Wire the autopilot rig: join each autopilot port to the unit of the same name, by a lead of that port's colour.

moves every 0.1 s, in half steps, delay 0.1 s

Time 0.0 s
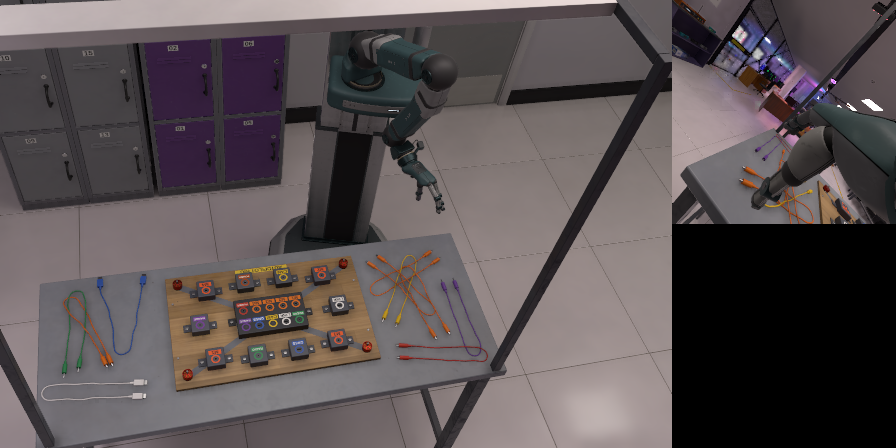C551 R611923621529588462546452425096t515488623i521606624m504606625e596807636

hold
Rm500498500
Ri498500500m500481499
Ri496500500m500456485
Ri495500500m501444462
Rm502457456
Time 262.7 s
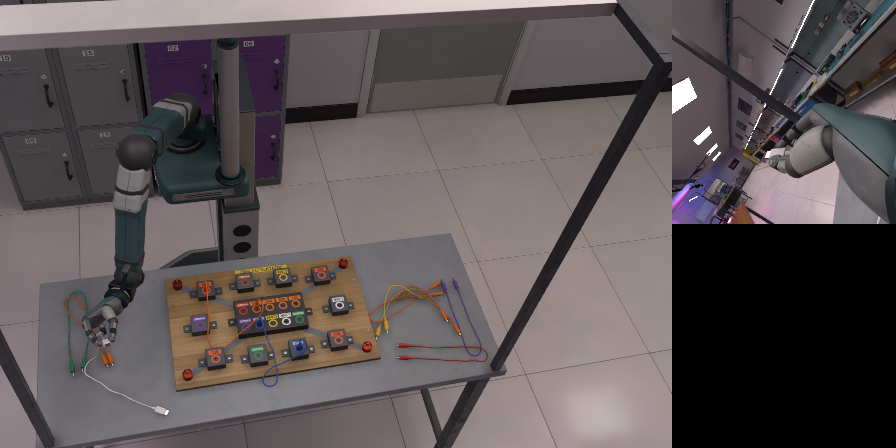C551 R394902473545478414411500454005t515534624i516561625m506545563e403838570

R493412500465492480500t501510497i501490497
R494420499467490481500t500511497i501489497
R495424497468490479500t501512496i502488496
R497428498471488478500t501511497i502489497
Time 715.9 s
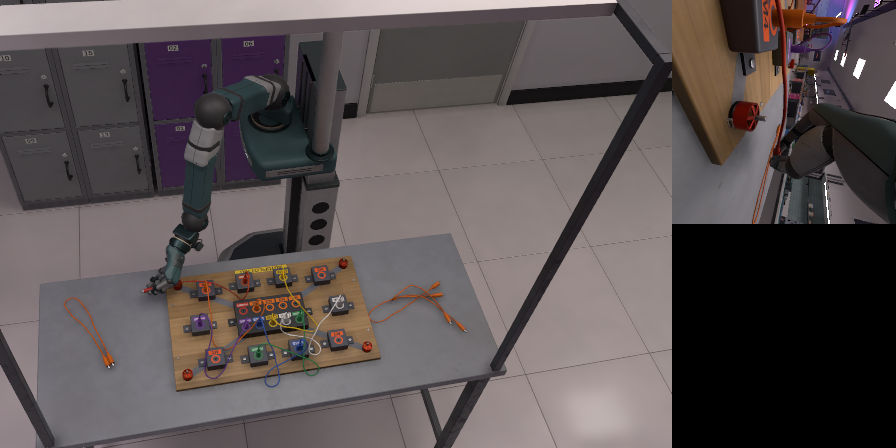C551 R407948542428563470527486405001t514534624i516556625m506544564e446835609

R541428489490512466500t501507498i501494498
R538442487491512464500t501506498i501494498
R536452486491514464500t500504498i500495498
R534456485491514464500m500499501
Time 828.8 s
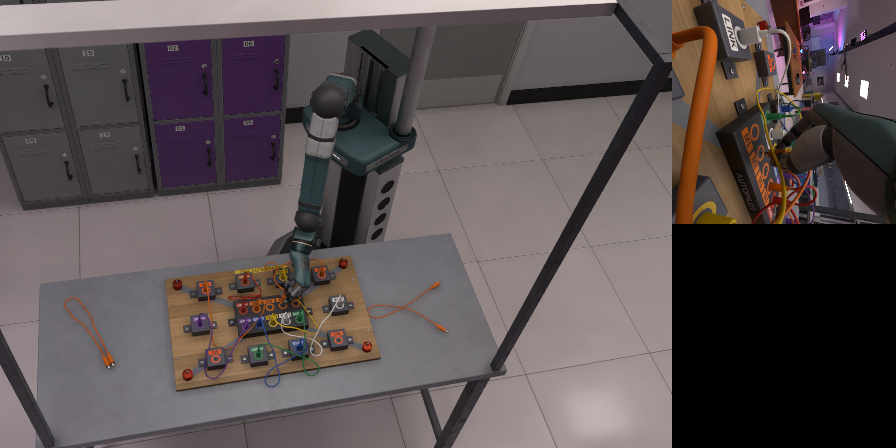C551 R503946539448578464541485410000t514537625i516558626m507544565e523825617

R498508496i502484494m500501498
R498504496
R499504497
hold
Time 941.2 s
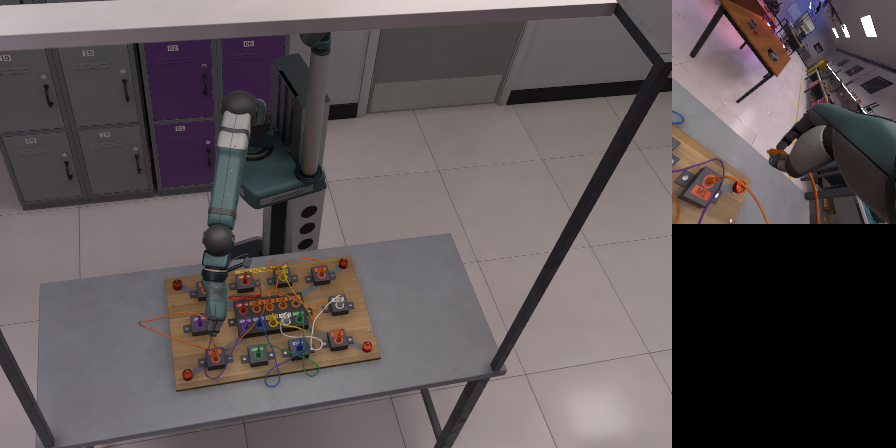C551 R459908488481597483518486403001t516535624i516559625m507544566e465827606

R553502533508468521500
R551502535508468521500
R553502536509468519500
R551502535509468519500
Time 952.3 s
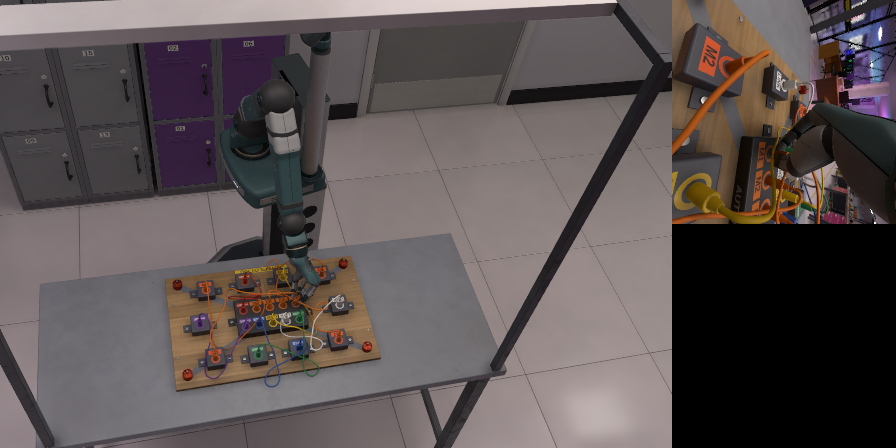C551 R512949541467586460585509448000t512537624i517557625m507545563e488823614

hold
R496516500
hold
hold
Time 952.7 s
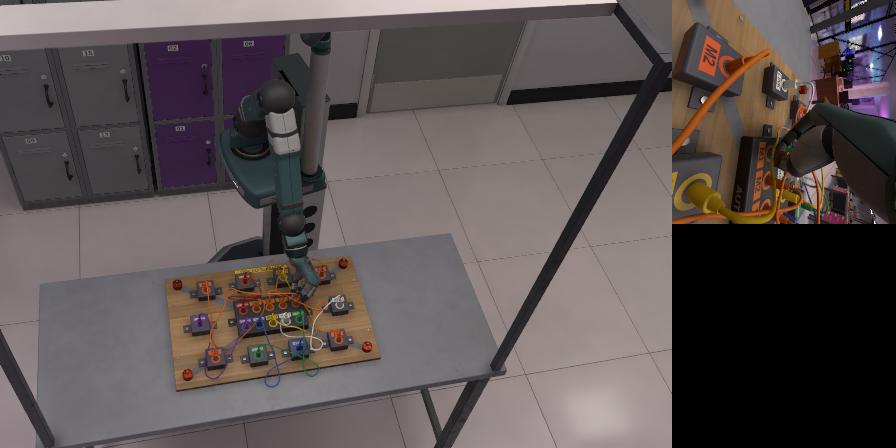C551 R512949541467585460585509448000t512537623i517557625m507545563e488823614

R495516501
hold
R494516503t505516494
hold
R494518503
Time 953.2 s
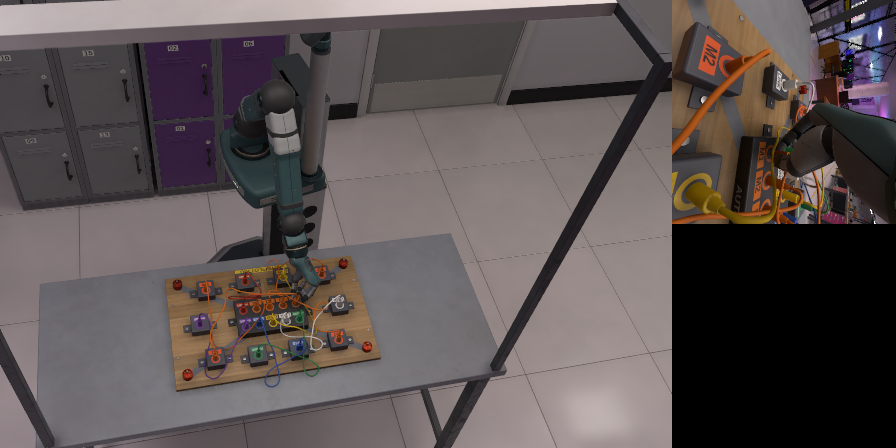C551 R512949541467585460585509448000t512537623i517557625m507545563e488823614

hold
hold
hold
hold
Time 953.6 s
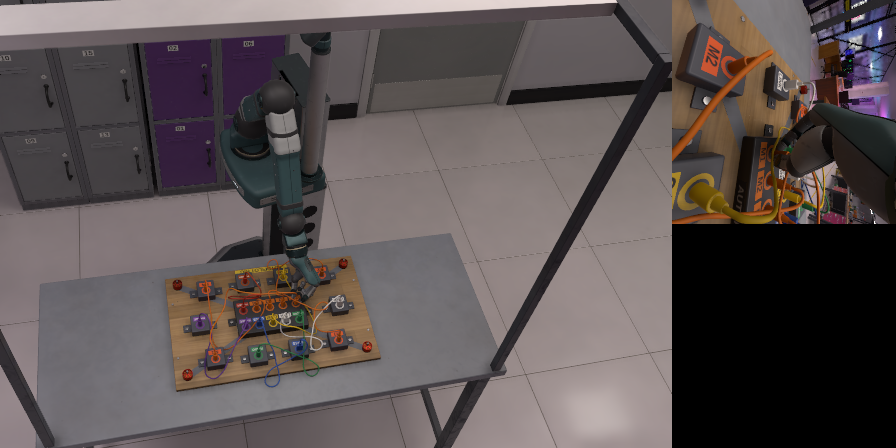C551 R512950541467585460585509448000t512538623i516557625m507545563e488823614

hold
hold
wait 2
R493514500
R492514502502502501500
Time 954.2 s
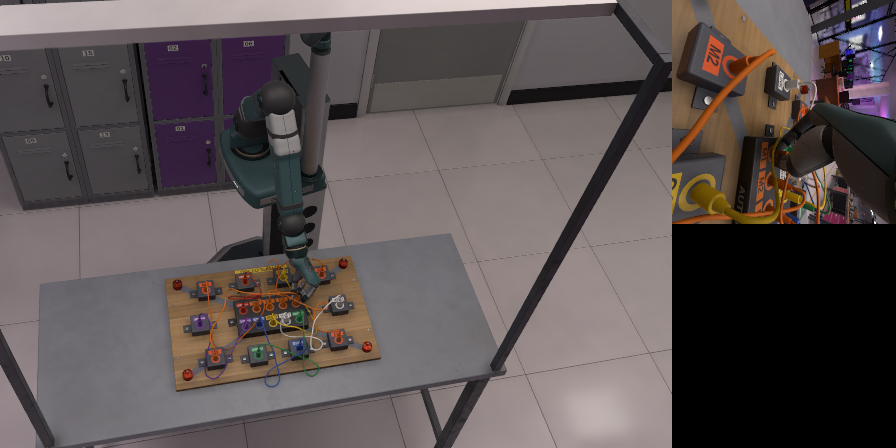C551 R512950541467586460585509448000t512538623i517558625m507545563e488823613

R492514502
R493516500
hold
hold
R493508500t504514495i502484494
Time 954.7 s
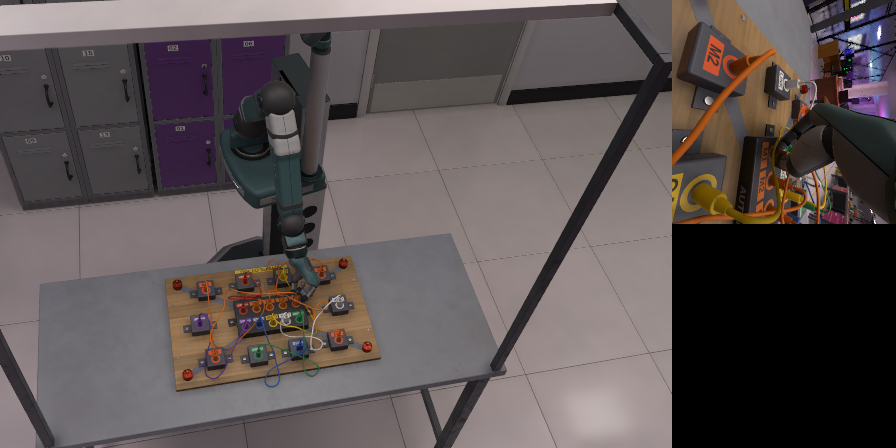C551 R512950541467586460585509448000t512538623i516558625m507545563e488823613

R494502499t504506498i501492497m500500503
R494502499t503497500i500501499m500497507
R494502499502502501500t502494501i499504500m500499506
Rt502494501i499504500
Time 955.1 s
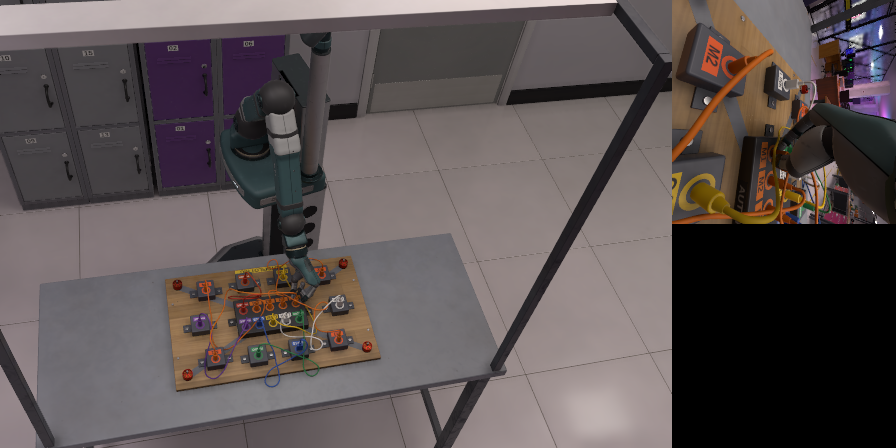C551 R512950541467586461585509448000t513537623i516559625m507544566e488823614

Ri499503500m500500502
R496502500m500500502
hold
R500498500500500500500i500501501m499500502
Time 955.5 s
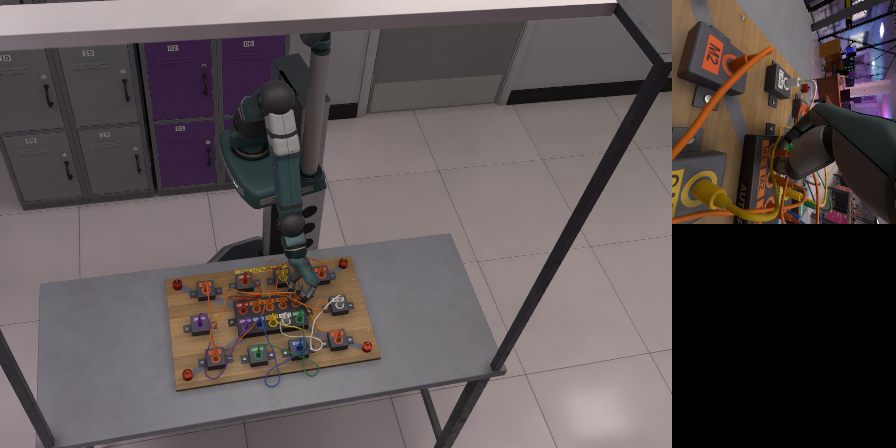C551 R511950541466586462585510448007t515531624i515563625m507543570e487823613

R502484504t500501500i500500501m499500502
R507468509500498500500m500500502
R511452516500496500500i500498500m500500502
R514440520500494500500
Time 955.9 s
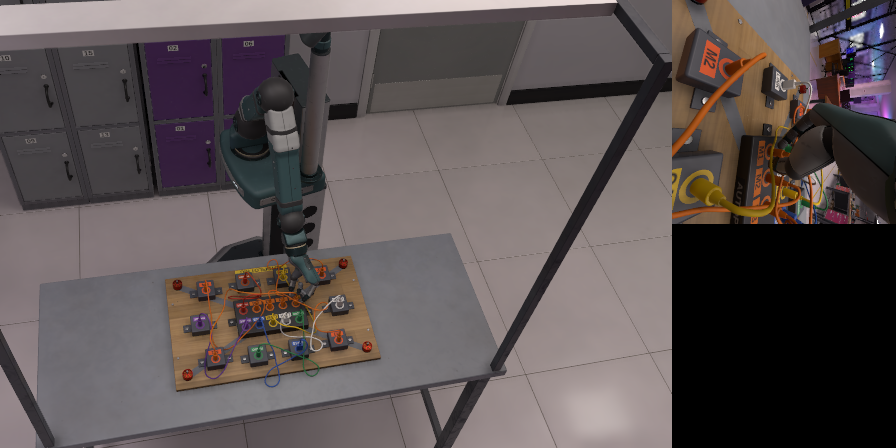C551 R512947542467586461585510448007t515531624i515564626m506543573e487821616

R509432528
R502428536500496500500t500494500i500505499
R492428546t500487500i500512499
R483430553t500488500i500511500
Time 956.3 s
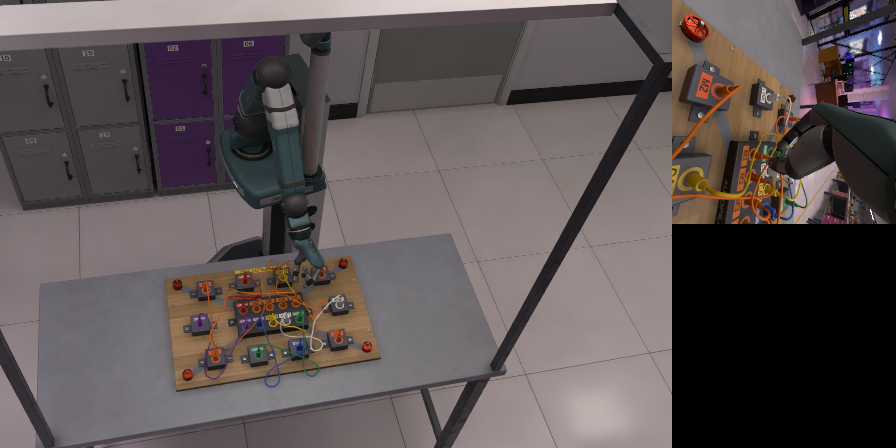C551 R514933548468586460587509451007t515531624i515563626m506543574e483813629

R479432555
R480438551502500501500
R482452538
R489470523
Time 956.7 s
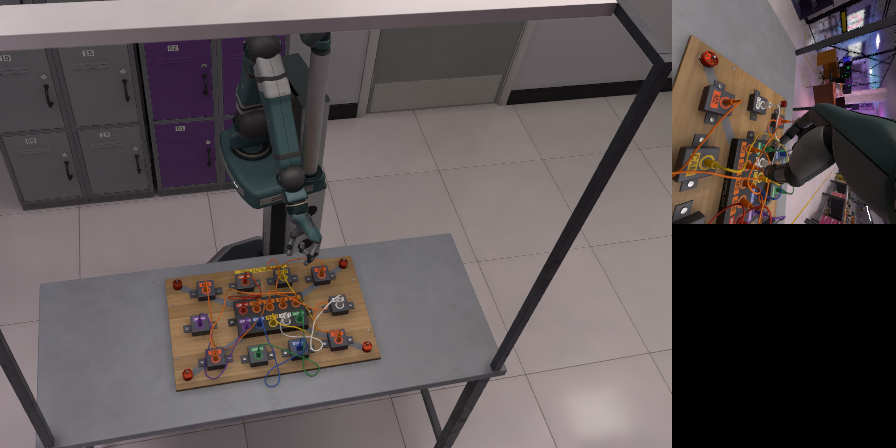C551 R510919559468586460587509452024t515519624i515574626m506543574e475806648

R494486510
hold
hold
hold
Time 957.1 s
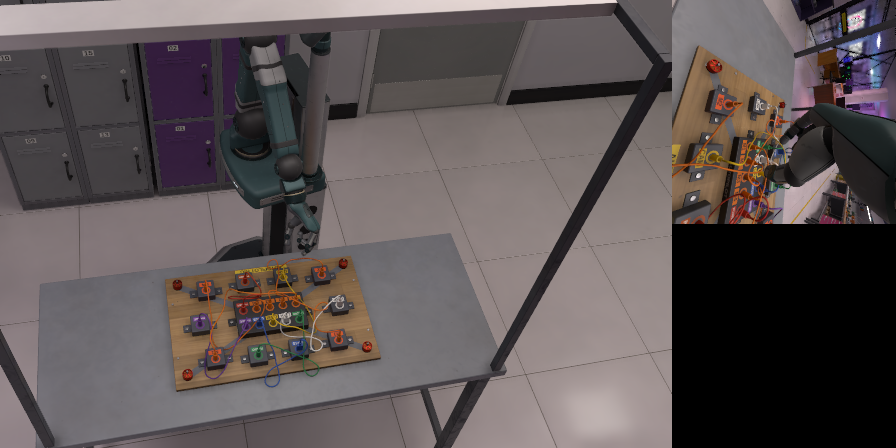C551 R509914562468586460587510452024t515519624i515574626m506543574e472805654

hold
hold
hold
hold
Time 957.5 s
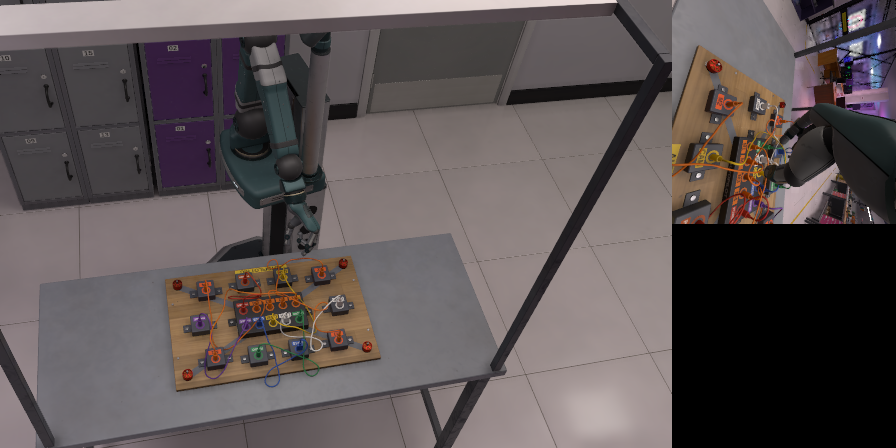C551 R509915562468586460587510452024t515519624i515574626m506543574e472805654

hold
hold
hold
hold
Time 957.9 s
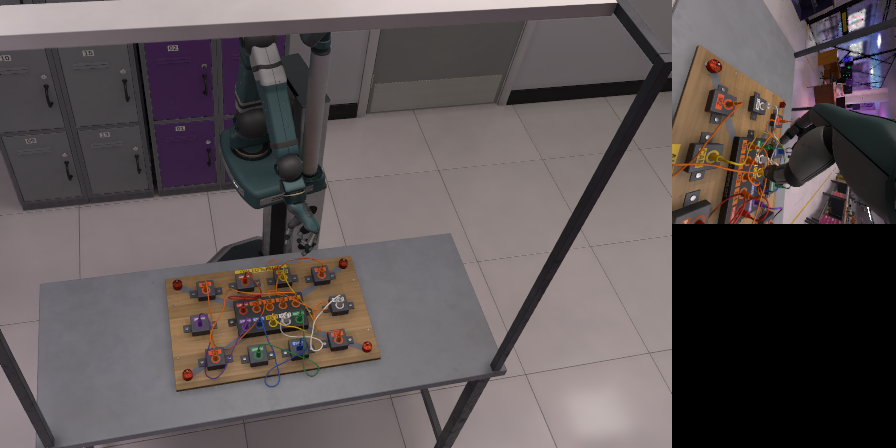C551 R509915562468586460587510452024t515519624i515574626m506543574e472805654

done
